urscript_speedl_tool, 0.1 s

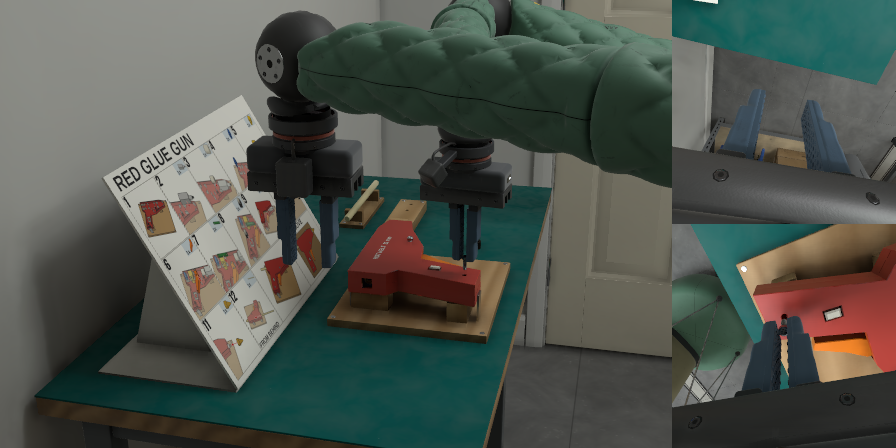R 157 484 1153, 0 100 0, -92 0 40, 8. L -40 382 914, 0 100 0, 96 0 -28, 32. Base. Camera 594, -1 36 93, 100 3 0

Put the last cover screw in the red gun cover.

speedl(in_tool([0.000, 0.001, 0.011, 0.00, 0.00, 0.00]), a=5) # right
rq_move(255) # right
speedl(in_tool([0.000, 0.000, 0.000, 0.00, 0.00, 0.00]), a=5) # left
rq_move(181) # left
set_base([0.000, 0.000, 0.00])
